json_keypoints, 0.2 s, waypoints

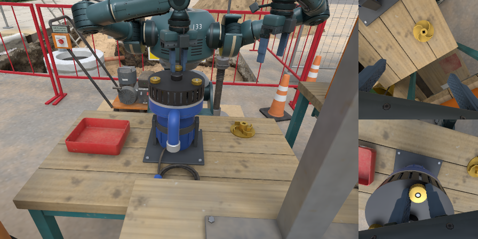R 363 -5 997, 1 0 -100, -45 89 -1, 27. L 365 295 1051, 0 0 -100, -69 72 -1, 110. Base. Camera 1110 24 1260, -85 -2 -53, -4 100 3
{"right": {"points": [361.5, -4.2, 1116.8, 373.0, -25.8, 997.0, 352.0, 16.3, 996.7]}, "left": {"points": [364.7, 295.2, 1171.3, 320.5, 341.7, 1050.9, 410.1, 247.5, 1051.8]}, "base": [0.0, 0.0, 0.000]}

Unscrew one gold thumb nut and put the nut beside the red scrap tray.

{"right": {"points": [361.4, -3.3, 1116.8, 366.9, -12.7, 996.9, 358.0, 5.2, 996.8]}, "left": {"points": [365.0, 296.1, 1171.0, 320.7, 342.5, 1050.5, 410.3, 248.3, 1051.5]}, "base": [-0.1, 0.0, 0.000]}
